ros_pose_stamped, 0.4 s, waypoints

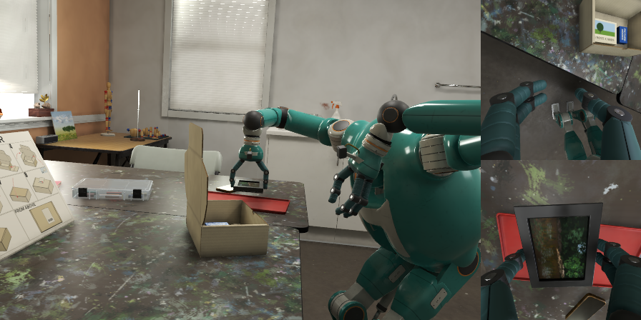R 428 -316 837, 0 0 -100, 93 -36 0, 101, tips 0 -60 146, 12 58 147, -12 58 147. L 410 257 915, 33 -27 -91, -10 -96 25, 43, tips 0 31 146, 12 -30 146, -12 -29 146. Base. Camera 936 1063 1144, -32 -94 -15, -95 31 6
right_pose: {position: {x: 0.4278, y: -0.3156, z: 0.8365}, orientation: {x: -0.824, y: -0.567, z: -0.002, w: 0.000}}
right_gripper: {position: 0.1011}
right_thumb: {thumb_x: 0.0000, thumb_y: -0.0602, thumb_z: 0.1460}
right_index: {index_x: 0.0115, index_y: 0.0581, index_z: 0.1467}
right_middle: {middle_x: -0.0115, middle_y: 0.0579, middle_z: 0.1469}
left_pose: {position: {x: 0.4095, y: 0.2574, z: 0.9150}, orientation: {x: 0.976, y: -0.028, z: 0.170, w: 0.132}}
left_gripper: {position: 0.0430}
left_thumb: {thumb_x: 0.0000, thumb_y: 0.0306, thumb_z: 0.1455}
left_index: {index_x: 0.0115, index_y: -0.0297, index_z: 0.1462}
left_middle: {middle_x: -0.0115, middle_y: -0.0294, middle_z: 0.1462}
base: {forward: 0.0000, left: 0.0000, turn_left: 0.000}

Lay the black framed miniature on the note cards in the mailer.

right_pose: {position: {x: 0.5546, y: -0.2172, z: 0.8611}, orientation: {x: -0.756, y: -0.654, z: -0.003, w: -0.006}}
right_gripper: {position: 0.0867}
right_thumb: {thumb_x: 0.0000, thumb_y: -0.0474, thumb_z: 0.1471}
right_index: {index_x: 0.0115, index_y: 0.0465, index_z: 0.1477}
right_middle: {middle_x: -0.0115, middle_y: 0.0474, middle_z: 0.1479}
left_pose: {position: {x: 0.4099, y: 0.2577, z: 0.9147}, orientation: {x: 0.976, y: -0.028, z: 0.170, w: 0.133}}
left_gripper: {position: 0.0424}
left_thumb: {thumb_x: 0.0000, thumb_y: 0.0308, thumb_z: 0.1449}
left_index: {index_x: 0.0115, index_y: -0.0293, index_z: 0.1462}
left_middle: {middle_x: -0.0115, middle_y: -0.0292, middle_z: 0.1463}
base: {forward: 0.0001, left: 0.0000, turn_left: 0.000}
